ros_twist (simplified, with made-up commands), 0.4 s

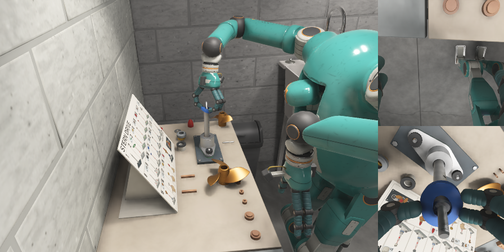R 442 -156 976, 13 18 -98, -72 70 3, 39, tips 0 -29 129, 12 28 131, -12 27 130. L 276 307 907, 0 0 -100, 0 -100 0, 126, tips 0 75 145, 12 -74 147, -12 -74 147. Base. Camera 535 842 1453, -2 -88 -47, -100 5 -5

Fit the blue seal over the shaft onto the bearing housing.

right_twist: {linear: {x: 0.002, y: 0.000, z: -0.063}, angular: {x: 0.28, y: -0.18, z: 0.00}}
right_gripper: {position: 0.037}
right_thumb: {thumb_x: 0.000, thumb_y: 0.000, thumb_z: 0.000}
right_index: {index_x: 0.000, index_y: 0.000, index_z: 0.000}
right_middle: {middle_x: 0.000, middle_y: 0.000, middle_z: 0.000}
left_twist: {linear: {x: 0.000, y: 0.000, z: 0.000}, angular: {x: 0.00, y: 0.00, z: 0.00}}
left_gripper: {position: 0.126}
left_thumb: {thumb_x: 0.000, thumb_y: 0.000, thumb_z: 0.000}
left_index: {index_x: 0.000, index_y: 0.000, index_z: 0.000}
left_middle: {middle_x: 0.000, middle_y: 0.000, middle_z: 0.000}
cmd_vel: {linear: {x: 0.000, y: 0.000}, angular: {z: 0.000}}
